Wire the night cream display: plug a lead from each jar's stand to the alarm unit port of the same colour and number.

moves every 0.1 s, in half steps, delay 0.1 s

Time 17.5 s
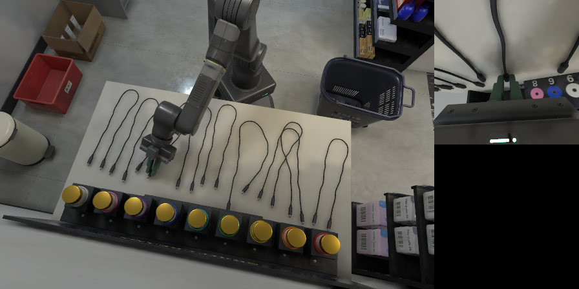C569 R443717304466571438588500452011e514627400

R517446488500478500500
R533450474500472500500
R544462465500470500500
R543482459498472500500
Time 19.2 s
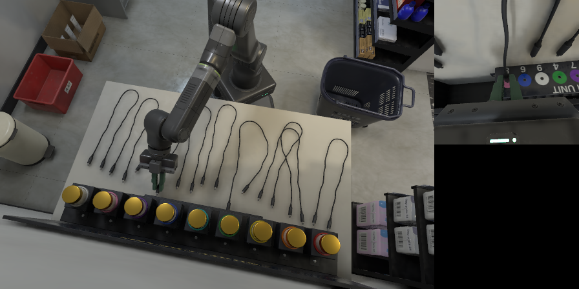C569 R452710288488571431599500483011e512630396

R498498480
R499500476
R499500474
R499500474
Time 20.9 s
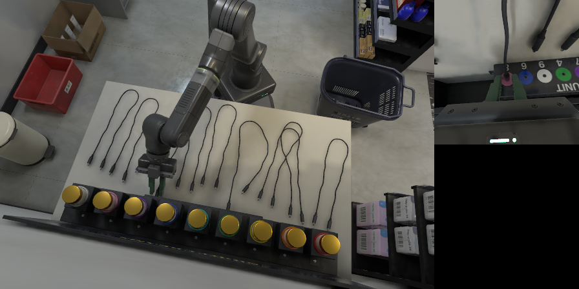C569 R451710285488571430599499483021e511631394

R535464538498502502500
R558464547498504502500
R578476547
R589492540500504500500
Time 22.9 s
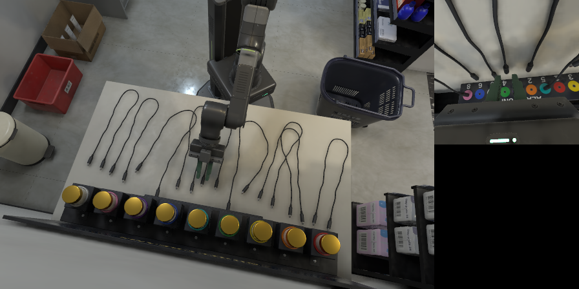C569 R489715299485571431597500478021e530621410

R500520500
hold
R502502502
hold
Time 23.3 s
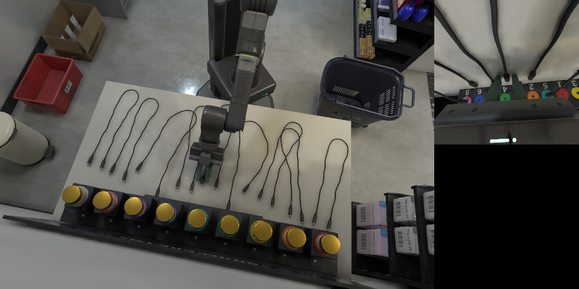C569 R489719298484571431597500478021e529623407

R502498502500500500479
hold
R500498502
hold
hold
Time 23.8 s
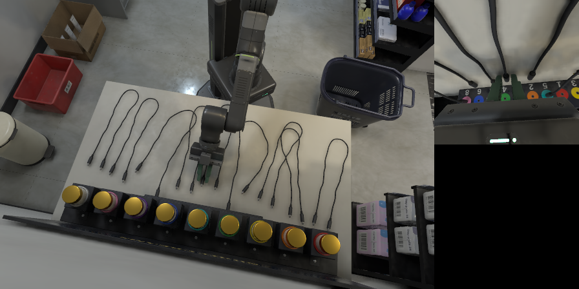C569 R489719298485571431597500478011e529623407

hold
R500488502
R502470502
R498442502
R490418501500498500500
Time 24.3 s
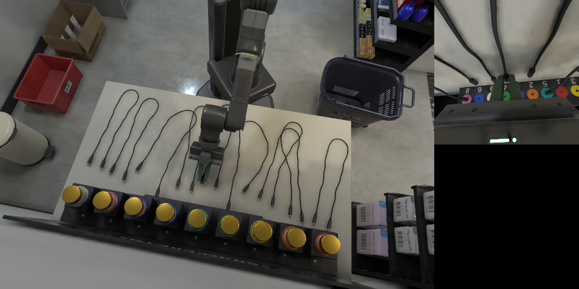C569 R489716298485571431597500478010e529622408

R468412500500496500500
R437424499
R415438498500498500500
R407446497500498500500
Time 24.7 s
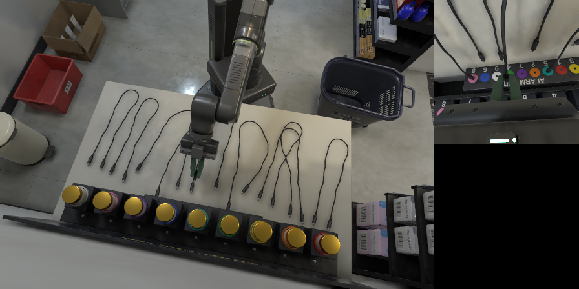C569 R481699298486571431598499479010e528620414

R405450495500498502500
R405450495498498502500
R414456488498498500500
R428464474500498500500
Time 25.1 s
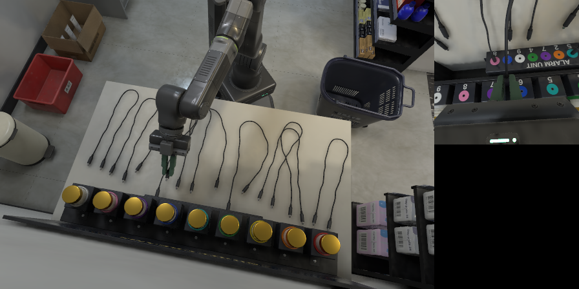C569 R461688296487571431598500481010e521622410

R452476466
R474488469
R491494479
hold
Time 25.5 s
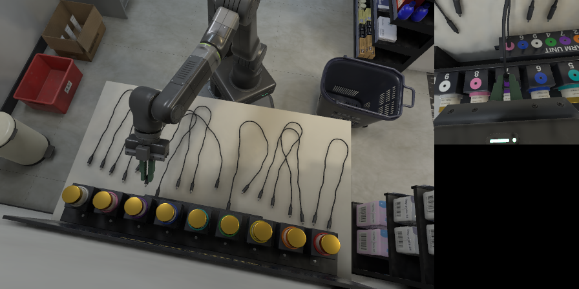C569 R449683290488571431598500482010e514626402

hold
R502498502
hold
R502502496500498500500
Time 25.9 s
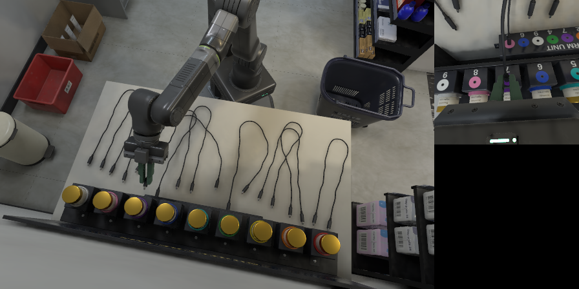C569 R449683288488571431598500482010e514627401

R501510488
R500512482498498502500
R500506482
R498500484
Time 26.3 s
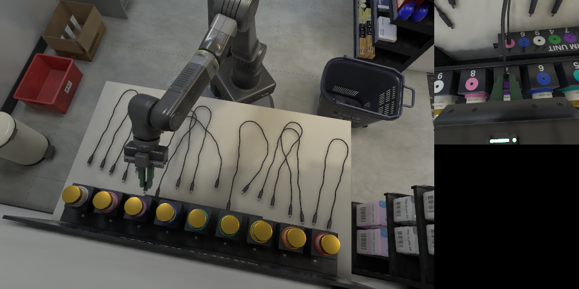C569 R449685285488571430599500484010e513628399

R498498484
R498498482
R499500478
R501502476
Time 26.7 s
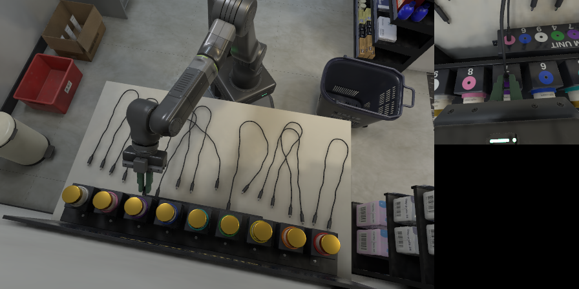C569 R448685282488571431599500483010e512630396

R501504476
R502502482
R501498492
R500498498
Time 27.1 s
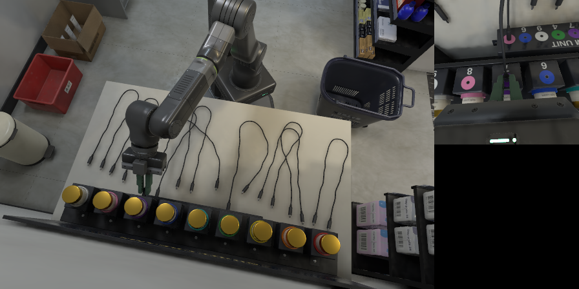C569 R448685282488572431599500483010e511631394

R502498500496500500500
R502498498
hold
hold
R502498502500500500500
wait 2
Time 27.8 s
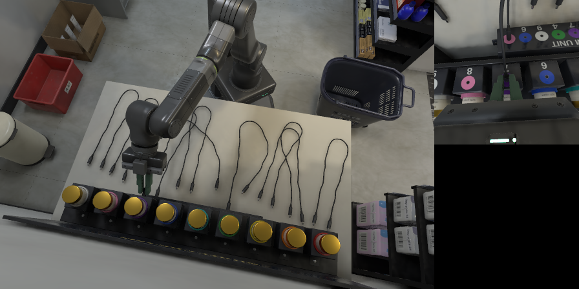C569 R448685282488571431599500483010e512630395

hold
R502498502500500500511
hold
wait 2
R501492506
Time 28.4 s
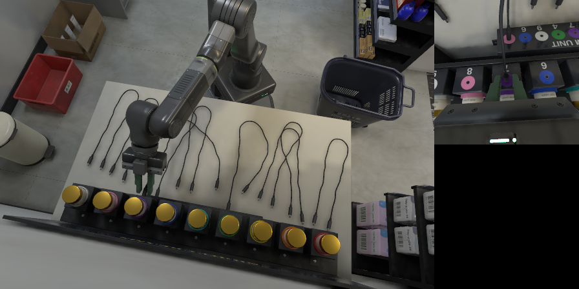C569 R448685282488571431599500483021e512630395

R504480514498500500500
R507462527
R513446545498500500500
R523448560
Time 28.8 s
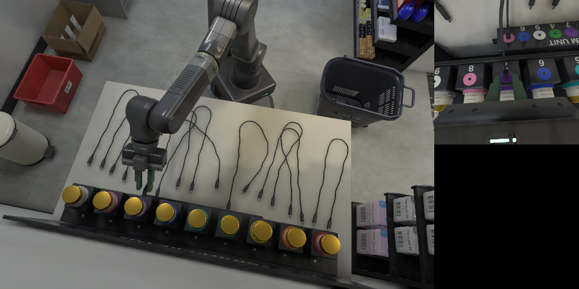C569 R449681284488571430599500483021e513629398

R542474567
R558506568
R568532562
R569548556500500498500
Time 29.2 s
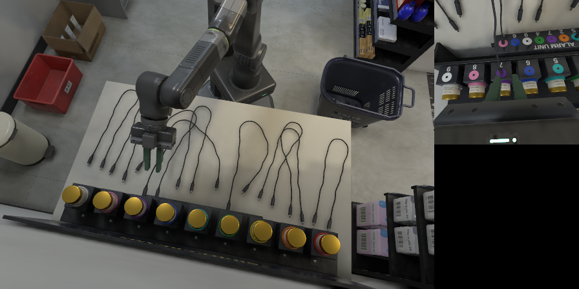C569 R457676298488570430599500483021e521622412

R570556546
R566560528500500500500
R558568495
R549568470
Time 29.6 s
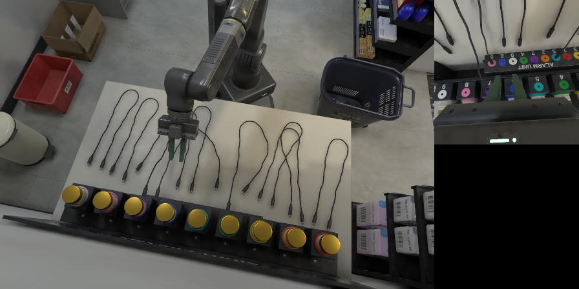C569 R471687307488570429599500483021e528618422

R535560459
R526546463
R517532474
R512516484
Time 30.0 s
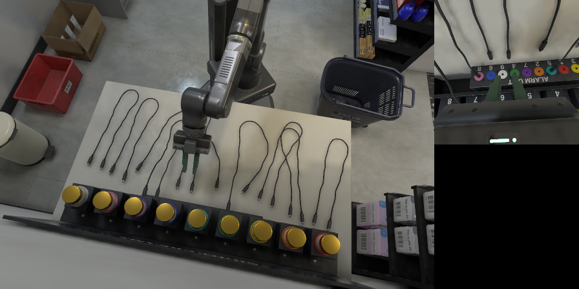C569 R479701300488570430599500483021e527620415

R505506495
hold
hold
hold
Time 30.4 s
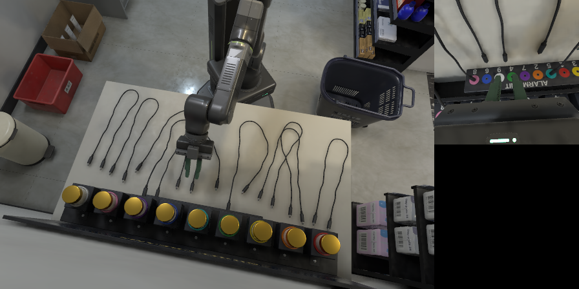C569 R481703298488570430599500483021e527621412

R499516492
R496536482
R495554476
R495560476502502500500
R498550484
